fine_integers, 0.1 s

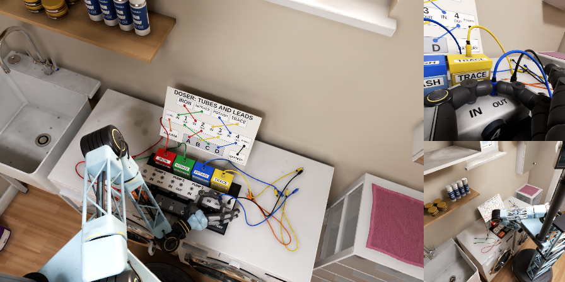R 571 50 79, 98 -18 -3, -17 -98 5, 2, tips 0 -15 158, 30 95 176, 0 11 161, -30 94 176. Base. Camera 169 -161 1401, 39 28 -88, 64 -76 5
57108,4988,7907,21412,-1383,20745,249,0,-1474,15829,3034,9479,17612,0,1105,16098,-3034,9401,17587,0,0,0

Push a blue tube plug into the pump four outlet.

57074,4918,6902,21357,-1364,20777,0,0,-1,14839,3034,9571,17616,0,-1325,14361,-3034,9403,17584,-1,0,3
